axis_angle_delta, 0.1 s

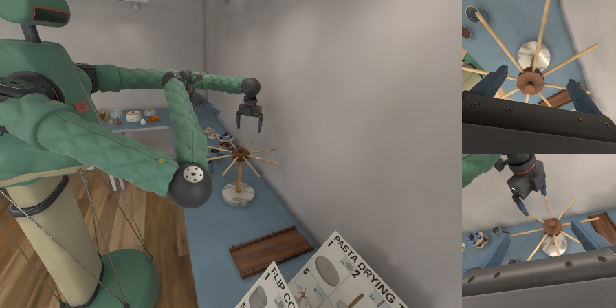R 678 3 519, 81 10 -57, 13 -99 0, 110. L 873 41 394, 1 0 -100, 79 -61 1, 106. Base. Camera 534 -930 789, 22 85 -48, 97 -23 3

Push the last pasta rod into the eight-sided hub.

right position: 0.0 0.0 0.0
left position: 1.6 1.7 1.5; rotation: 0.90 -0.39 0.18 0.2
base: 0.0 0.0 0.0
